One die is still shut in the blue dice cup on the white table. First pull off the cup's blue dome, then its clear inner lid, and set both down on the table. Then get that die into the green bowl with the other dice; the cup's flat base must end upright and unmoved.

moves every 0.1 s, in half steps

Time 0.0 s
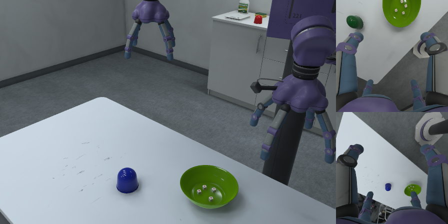C529 R486601543500600500566500425196t500390679i609500679m500609679r391500679 L584622425500600500434500575195t500610679i610500679m500390679r390500679

Rt500501500i499500500m500499500r501500500
R491506489491502497500t500512500i488500500m500488500r512500500
R478518469479504492500
R466532458469504489500t500510499i489500499m500489499r511500499
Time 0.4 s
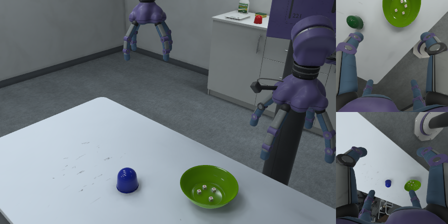C529 R484603539504599490565490424177t500402679i598500679m500598679r402500679 L584622425500600500434500575195t500610679i610500679m500390679r390500679

R461540454466506491500t500506499i490500499m500490499r510500499
R456544454464506492500t500505500i489500500m500489500r511500500
R454548454462506493500t500506500i488500500m500488500r512500500
R454550451463506495500t500507500i487500500m500487500r513500500
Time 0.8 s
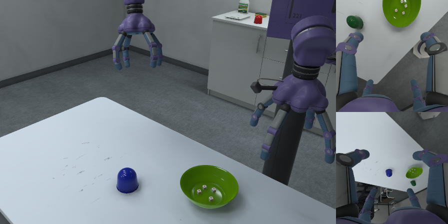C529 R475612529509593465560467427157t500409679i585500679m500585679r415500679 L584622425500600500434500575195t500610679i610500679m500390679r390500679

R457550452463506498500t500508500i488500500m500488500r512500500
R459546458465508497500t500508500i488500500m500488500r512500500
R460544464467508497500t500509500i488500500m500488500r512500500
R463544464467506497500t500509500i488500500m500488500r512500500
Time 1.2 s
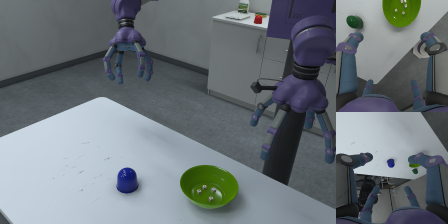C529 R467622520510582444556449435131t500420679i570500679m500570679r430500679 L584622425500600500434500575195t500610679i610500679m500390679r390500679

R466548462466506498500t500510500i488500500m500488500r512500500
R466552462463506498500t500510500i488500500m500488500r512500500
R468552468464508499500t500512500i489500500m500489500r511500500
R470552472462508500500t500512500i495500500m500495500r505500500
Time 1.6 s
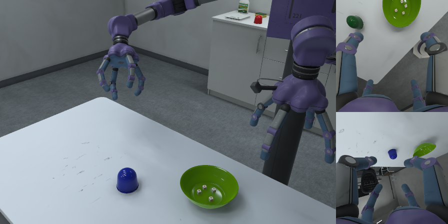C529 R460631512509565424553433448104t500433679i557500679m500557679r443500679 L584622425500600500434500575195t500610679i610500679m500390679r390500679

R474546478463510502500t500512500i495500500m500495500r505500500
R480540480463512502500t500507500i499500500m500499500r501500500
R486528483465516501500t500510498i482500496m500482496r518500496
R493522485467520500500t500505500i499500500m500499500r501500500
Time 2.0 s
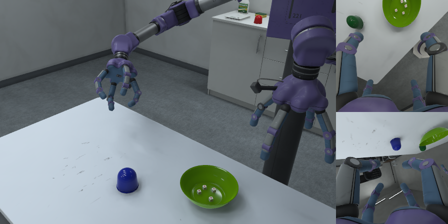C529 R456638507501543410549421463083t500445678i548500677m500548677r452500677 L584622425500600500434500575195t500610679i610500679m500390679r390500679

R499512487470524498500t500513497i482500495m500482495r518500495
R502508489473526496500t500500501i507500502m500507502r493500502
R508508490480530494500
R515510493485532491500
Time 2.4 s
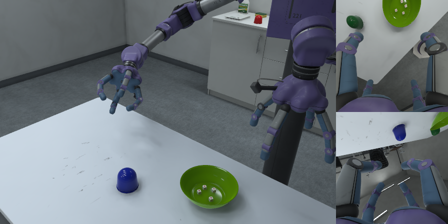C529 R456639505486529405541414468081t500449678i549500678m500549678r451500678 L584622425500600500434500575195t500610679i610500679m500390679r390500679

R523506495492532491500i505500501
R527502494495534492500m500502500r498500500
R534494495495536492500
R537486495495536492500
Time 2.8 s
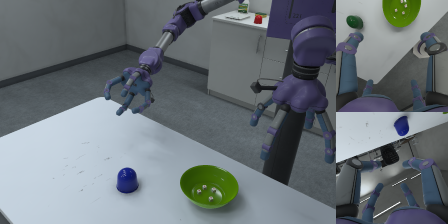C529 R461640504465525410526410465087t500447679i553500679m500553679r447500679 L584622425500600500434500575195t500610679i610500679m500390679r390500679

R536480496495536492500
R531482497497534488500
R527490494499532484500
R524500489504528481500
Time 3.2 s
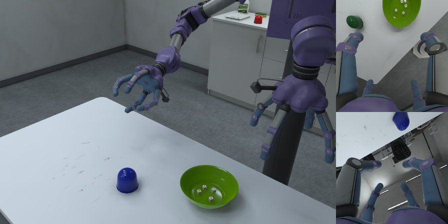C529 R467636504446527420509408462087t500447679i553500679m500554679r446500679 L584622425500600500434500575195t500610679i610500679m500390679r390500679

R523510480511522476500
R522516467516516473500
R517518453519510471500
R513516442521508470500
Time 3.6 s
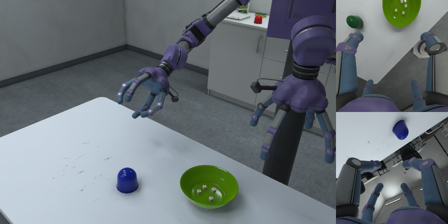C529 R472640496444548433484414452087t500447679i553500679m500554679r446500679 L584622425500600500434500575195t500610679i610500679m500390679r390500679

R506512432521506470500
R499510425522504472500
R496508419523502473500
R498508418523502476500
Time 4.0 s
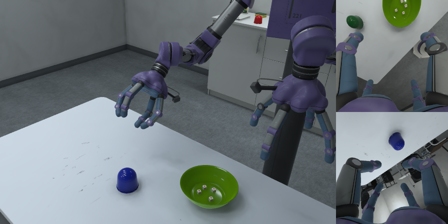C529 R472643480455569443467428439087t500447679i553500679m500554679r446500679 L584622425500600500434500575195t500610679i610500679m500390679r390500679

R497512417525504477500
R495520415527504476500
R499532420525506477500
R501544431524508478500
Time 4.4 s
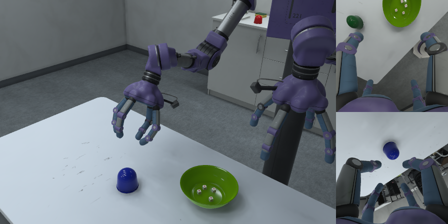C529 R473649464467585458454447429087t500447679i553500679m500554679r446500679 L584622425500600500434500575195t500610679i610500679m500390679r390500679

R504556447522508479500
R506570461519510478500
R505564478515510483500
R501540490508508490500
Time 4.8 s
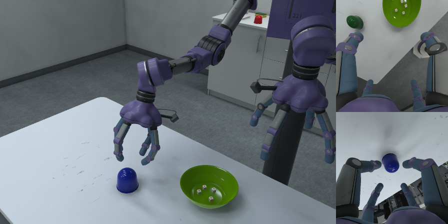C529 R475661457477593471444463426087t500447679i553500679m500554679r446500679 L584622425500600500434500575195t500610679i610500679m500390679r390500679

R499516498
R498506501502502499500
hold
hold
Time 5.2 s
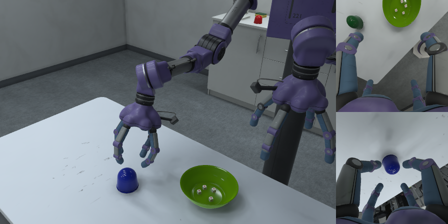C529 R475663456479594473442466426087t500447679i553500679m500554679r446500679 L584622425500600500434500575195t500610679i610500679m500390679r390500679

hold
hold
hold
R493522493497500502500
R485542484
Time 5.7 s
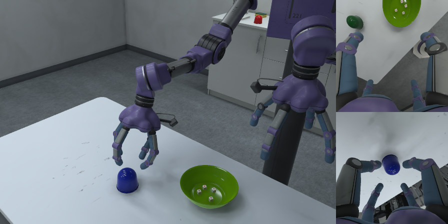C529 R473666455478593472442464427087t500447679i553500679m500554679r446500679 L584622425500600500434500575195t500610679i610500679m500390679r390500679

R482552483497500502500
R485546484496500505500
R488544489
R490538488
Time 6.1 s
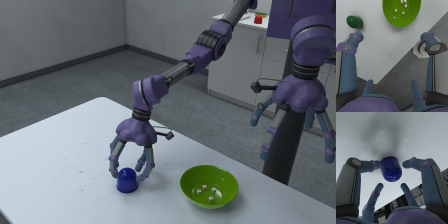C529 R470676452476593470443462427087t500447679i553500679m500554679r446500679 L584622425500600500434500575195t500610679i610500679m500390679r390500679

R492532491
R496524493
R498512497
R501504497
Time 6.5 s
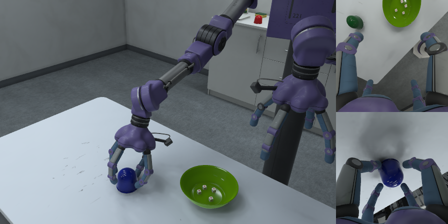C529 R469680451476592470443462427087t500447679i553500679m500554679r446500679 L584622425500600500434500575195t500610679i610500679m500390679r390500679

hold
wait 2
Rt500505500i495500500m500495500r505500500
hold
Ri495500500m500495500r505500500
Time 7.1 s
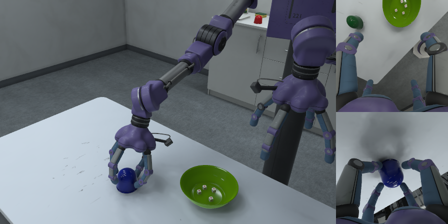C529 R470680451476592470443462427081t500450679i550500679m500550679r450500679 L584622425500600500434500575195t500610679i610500679m500390679r390500679

Rt500505500i495500500m500495500r505500500
Ri495500500m500495500r505500500
Rt500505500i495500500m500495500r505500500
Rt500505500i495500500m500495500r505500500
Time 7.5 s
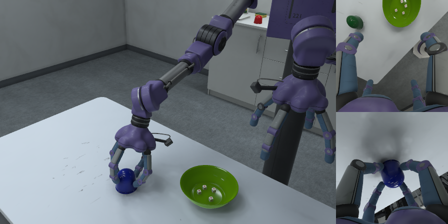C529 R470680451476592470443462427070t500456679i544500679m500545679r456500679 L584622425500600500434500575195t500610679i610500679m500390679r390500679

Rt500505500i495500500m500495500r505500500
Rt500499500i499500500m500500499r505500500
Rr505500500
Rm500500499r505500500
Rt500504499i494500498m500495499r503500499
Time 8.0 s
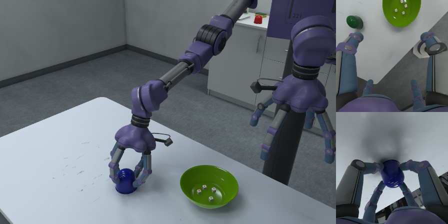C529 R470680451476592470443462427070t500455679i544500680m500545679r461500679 L584622425500600500434500575195t500610679i610500679m500390679r390500679

Rt500508498i489500497m500490498r508500497
Rt500511497i484500495m500485496r512500495
Ri484500494r513500494
Rm501486495
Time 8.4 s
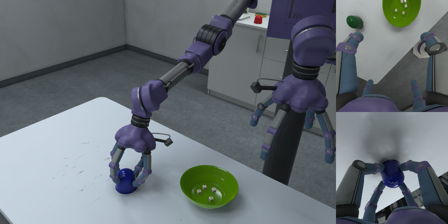C529 R470680451476592470443462427065t500458679i542500679m499543678r462500678 L584622425500600500434500575195t500610679i610500679m500390679r390500679

hold
hold
R505492511
R508484523
R515484538
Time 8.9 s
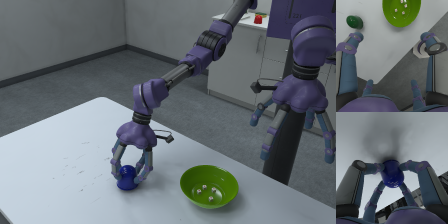C529 R471678454476592470443462427065t500458679i542500679m499542678r462499678 L584622425500600500434500575195t500610679i610500679m500390679r390500679

R519488547
R523494559
R526496566
R530500569
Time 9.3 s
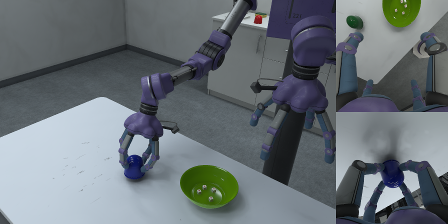C529 R476677467476592470443461427065t500458679i542500679m499542678r462499678 L584622425500600500434500575195t500610679i610500679m500390679r390500679

R527502564
R522504553r512501496
R518508543
R513512535
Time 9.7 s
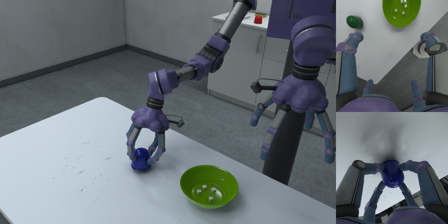C529 R481678477476592470443461427065t500458679i542500679m499542678r462499679 L584622425500600500434500575195t500610679i610500679m500390679r390500679

R508514523
R504512514
hold
R501502502
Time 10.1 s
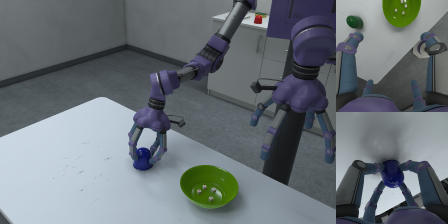C529 R481680480476592470443462427065t500458679i542500679m499542678r462500679 L584622425500600500434500575195t500610679i610500679m500390679r390500679

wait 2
Rt500505498i492500497m501493498r507501498
Rt500501500i499500500m500499500r501500500
Rt500498500i502500500m500502500r498500500
R500502500t500496500i504500500m500504500r496500500
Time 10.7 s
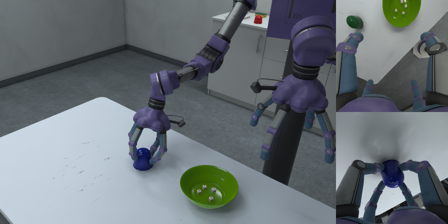C529 R481680480476592470443462427068t500457679i543500679m499544679r460500679 L584622425500600500434500575195t500610679i610500679m500390679r390500679

Rt500491500i509500500m500509500r488500500
Rt500489500i511500500m500512500r486500500
Rt500493500i508500500m500507500r489500500
Rr495500500
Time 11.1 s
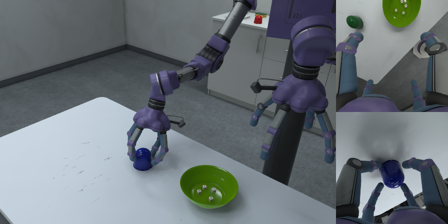C529 R482680480476592470443462427089t500446679i553500679m499554679r448500679 L584622425500600500434500575195t500610679i610500679m500390679r390500679

Ri501500500
Rm501499500
R499500498504500495500
R495500496516500488500
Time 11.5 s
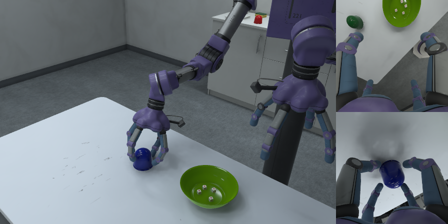C529 R481680480478594472442465426089t500446679i554500679m500554679r446500679 L584622425500600500434500575195t500610679i610500679m500390679r390500679

R492500491525500479500
R492500488528500477500
R494498490526500478500
R495498492524500482500
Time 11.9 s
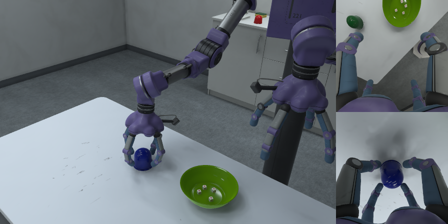C529 R480681479494599491439489422088t500446679i554500679m500554679r446500679 L584622425500600500434500575195t500610679i610500679m500390679r390500679

R496500493522500483500
R500508496517500489500
R502520499507500496500
R501528502
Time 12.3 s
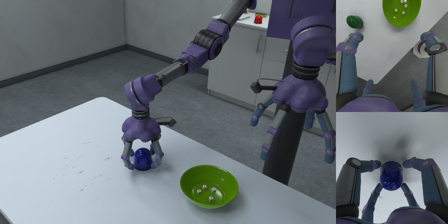C529 R480683478500600500438500421088t500446679i554500679m500554679r446500679 L584622425500600500434500575195t500610679i610500679m500390679r390500679

R498526501
R500520500
R500516500
R498512501
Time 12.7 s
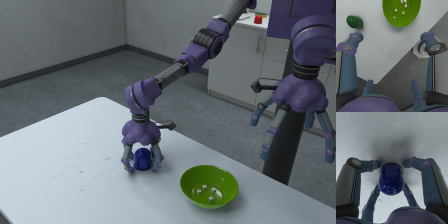C529 R480686478500600500438500421088t500446679i554499679m500554679r446499679 L584622425500600500434500575195t500610679i610500679m500390679r390500679

Ri499501500
Rr500502500
Rt500501500i499502500r500503500
hold
Ri499503500r499503501
R502504503
R505500504
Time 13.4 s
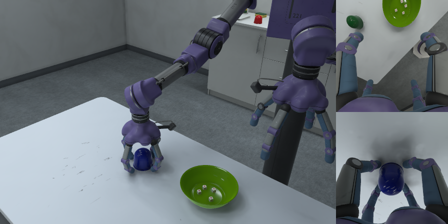C529 R480686478500600500438500421088t500446679i554501679m500554679r447500679 L584622425500600500434500575195t500610679i610500679m500390679r390500679

Ri499501500
Ri500499500
Rr500499500
hold
Rt500503500i498499500m500498500r503498500
Rt500505500i495500500m500495500r505498500
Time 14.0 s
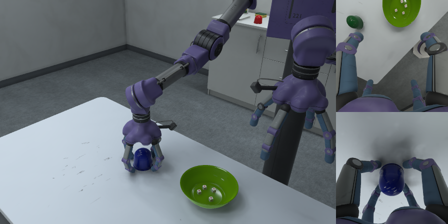C529 R481686479500600500438500421087t500447679i553500679m500553679r447501679 L584622425500600500434500575195t500610679i610500679m500390679r390500679

Rt500505500r505499500
R500500500t500505500i495500500m500496500r505499500
Rt500505500i495500500m500496500r505500500
Rt500505500i495500500m500496500r505500500
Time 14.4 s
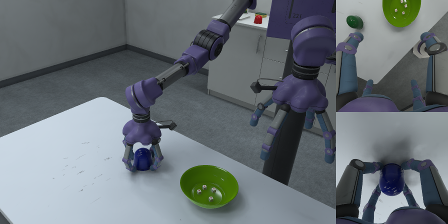C529 R481686479500600500438500421075t500454679i547500679m500548679r452500679 L584622425500600500434500575195t500610679i610500679m500390679r390500679

Rt500505500i495500500m500496500r505500500
Rt500505500i495500500m500496500r505500500
Rt500501500i500499500m500496500r505500500
Rt500504499i496500499m500496499r505500499
Rt500519491i473500488m500474489r527500488
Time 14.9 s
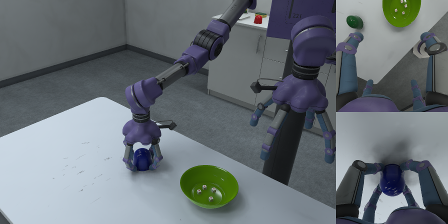C529 R481686479500600500438500421067t500458679i544500679m500545679r457500679 L584622425500600500434500575195t500610679i610500679m500390679r390500679

Rt500534482i454500474m500455475r545500474
Rt500540476i446500464m500446465r553500464
R500494500t500538478i447499466r552499466
R500488500
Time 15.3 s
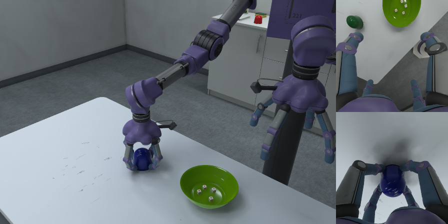C529 R481686479500600500438500421063t500461677i542501678m500544678r459501678 L584622425500600500434500575195t500610679i610500679m500390679r390500679

R499488498
hold
hold
hold
Ri487499501r512499501
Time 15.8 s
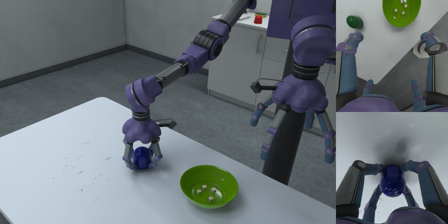C529 R481684478500600500438500421063t500461678i542501678m500544678r459501678 L584622425500600500434500575195t500610679i610500679m500390679r390500679

Ri490499502r510499502
Ri489499501m500447466
Ri487499498r513500498
Rt500536479i487499498r513500498
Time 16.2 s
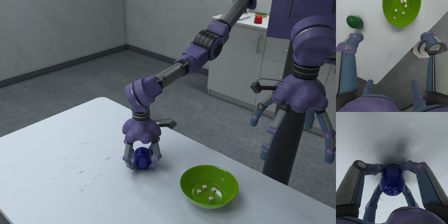C529 R481684478500600500438500421063t500461678i543501683m500543678r458500682 L584622425500600500434500575195t500610679i610500679m500390679r390500679

Rr513500498
Ri486499498r513500498
hold
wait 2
Ri485499498r514500498
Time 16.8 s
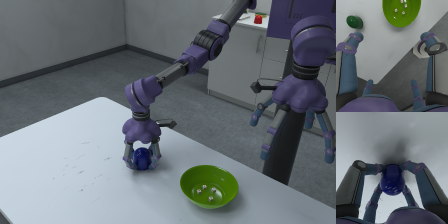C529 R481684478500600500438500421063t500461678i543501684m500543678r457500684 L584622425500600500434500575195t500610679i610500679m500390679r390500679

Ri487499499r512500500
hold
hold
Ri486500497r513500497
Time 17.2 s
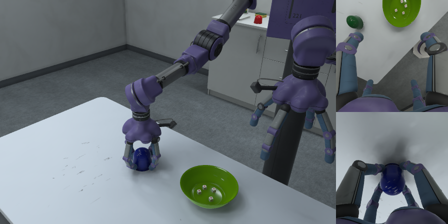C529 R481684478500600500438500421063t500461678i543500686m500543678r457500686 L584622425500600500434500575195t500610679i610500679m500390679r390500679

Ri485500497r514500497
hold
hold
hold
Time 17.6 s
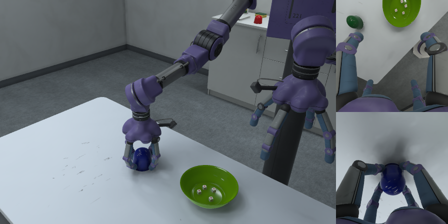C529 R481684478500600500438500421063t500461678i543500687m500543678r457500687 L584622425500600500434500575195t500610679i610500679m500390679r390500679

Ri506500498r495500498
Ri510500498r490500498
hold
Ri507500498r492500498
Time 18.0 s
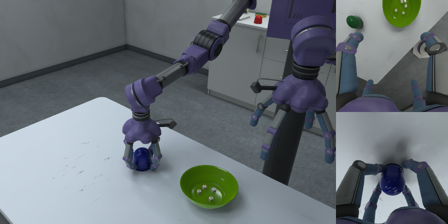C529 R481685478500600500438500421063t500461678i551500685m500543678r449500685 L584622425500600500434500575195t500610679i610500679m500390679r390500679

Ri500500499r500500499
Ri497500500r503500500
hold
hold
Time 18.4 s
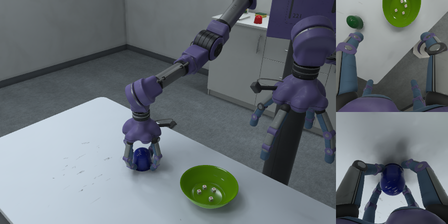C529 R481684478500600500438500421062t500461677i549500685m500543678r451500684 L584622425500600500434500575195t500610679i610500679m500390679r390500679

hold
R500488500
R500478500
R498482501
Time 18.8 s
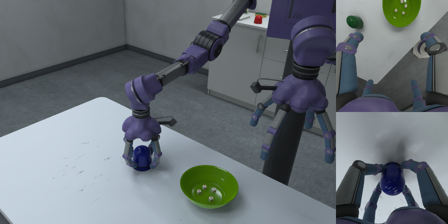C529 R481682478500600500438500421062t500461677i549500685m500543678r451500685 L584622425500600500434500575195t500610679i610500679m500390679r390500679

hold
hold
hold
hold
R502476499
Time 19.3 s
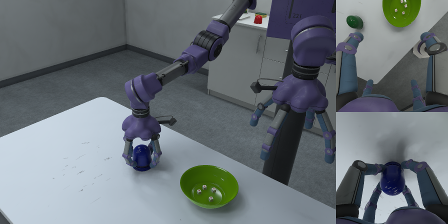C529 R481681479500600500438500421062t500461677i549500685m500543678r451500685 L584622425500600500434500575195t500610679i610500679m500390679r390500679

R499452503
R491438523
R481444545
R468464573
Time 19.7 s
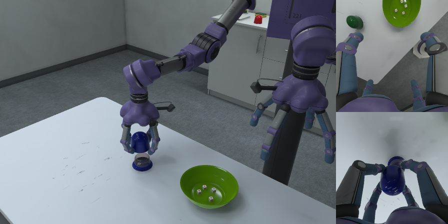C529 R478669485499600499438499421062t500461677i549500685m500543678r451500685 L584622425500600500434500575195t500610679i610500679m500390679r390500679

R461488591
R456502602
R456504602
R457506599
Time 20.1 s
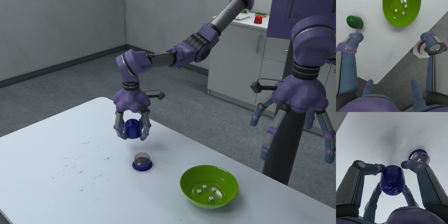C529 R469669505500600500438499421062t500461677i548500685m500543678r451500685 L584622425500600500434500575195t500610679i610500679m500390679r390500679

R459508595
R464514585
R468524573
R479542549
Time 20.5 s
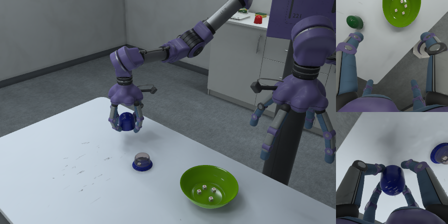C529 R462673522500600500438500421062t500461677i548500685m500543678r451500685 L584622425500600500434500575195t500610679i610500679m500390679r390500679

R488554526
R497554509
R499548503
R500536500
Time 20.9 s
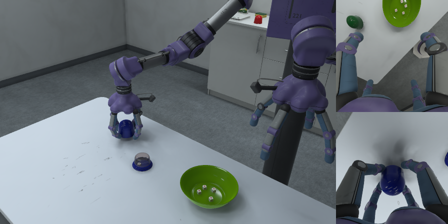C529 R461684524501600500438500421062t500461677i548500685m500543678r451500685 L584622425500600500434500575195t500610679i610500679m500390679r390500679

R500526500
R500514500
Ri498501501r501502501
Ri497502501r502503502
Ri496503502r503504502
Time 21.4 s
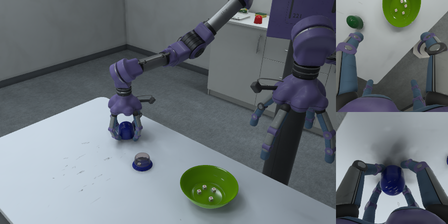C529 R460685524500600500438500421062t500461677i548499685m500543678r452499685 L584622425500600500434500575195t500610679i610500679m500390679r390500679

Ri495504501r503506502
Rt500519491i498502500m500470487r501503500
Rt500501500i500500499m500499500r500500499
Rt500498500i503499498m500502500r497500498
